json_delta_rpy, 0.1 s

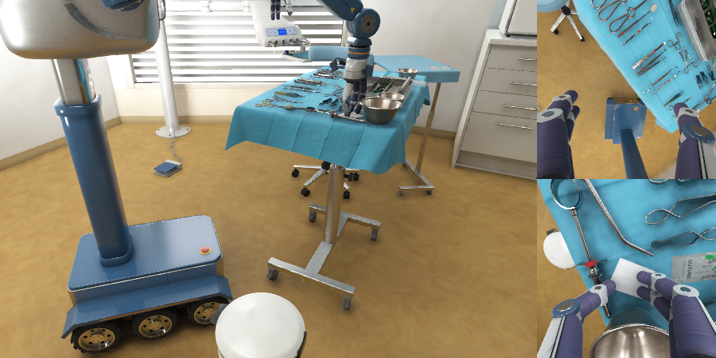R 677 -309 871, 0 0 -100, 82 58 0, 28, tips 0 -23 146, 12 22 146, -12 22 146. L 643 222 1095, 8 -17 -98, 5 -98 18, 126, tips 0 75 145, 12 -74 147, -12 -74 147. Camera 154 -1164 1186, 26 83 -49, 95 -30 0

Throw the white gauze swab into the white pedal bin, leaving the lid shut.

{"right": {"position": {"x": -0.5, "y": -0.1, "z": -2.2}}}
